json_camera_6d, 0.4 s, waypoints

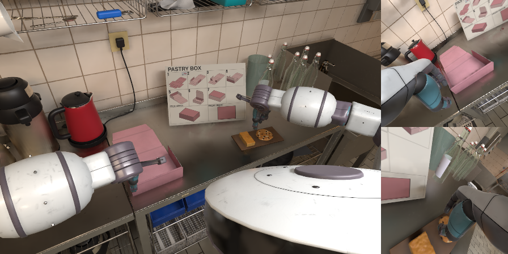R 336 -14 1175, -2 77 64, 62 -49 61, 19, tips 23 31 150, 24 85 146, 9 55 79. L -199 179 793, -3 76 64, 42 59 -69, 37, tips 21 -29 153, 29 -87 154, 6 -87 154. Base. Camera 1700, 3 -76 -64
{"right": {"position": [0.336, -0.014, 1.175], "rotation": [-0.786, -0.412, 0.461, 0.618, -0.494, 0.611], "gripper": 0.019, "thumb": [0.023, 0.031, 0.150], "index": [0.024, 0.085, 0.146], "middle": [0.009, 0.055, 0.079]}, "left": {"position": [-0.199, 0.179, 0.793], "rotation": [0.907, -0.251, 0.338, 0.420, 0.594, -0.686], "gripper": 0.037, "thumb": [0.021, -0.029, 0.153], "index": [0.029, -0.087, 0.154], "middle": [0.006, -0.087, 0.154]}, "base": [0.000, 0.000, 0.000]}

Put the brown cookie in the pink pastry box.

{"right": {"position": [0.330, 0.004, 1.189], "rotation": [-0.786, -0.413, 0.461, 0.618, -0.495, 0.610], "gripper": 0.020, "thumb": [0.023, 0.031, 0.150], "index": [0.024, 0.085, 0.146], "middle": [0.009, 0.055, 0.079]}, "left": {"position": [-0.199, 0.179, 0.793], "rotation": [0.907, -0.251, 0.338, 0.420, 0.594, -0.687], "gripper": 0.037, "thumb": [0.021, -0.030, 0.153], "index": [0.029, -0.087, 0.154], "middle": [0.006, -0.086, 0.154]}, "base": [0.000, 0.000, 0.000]}
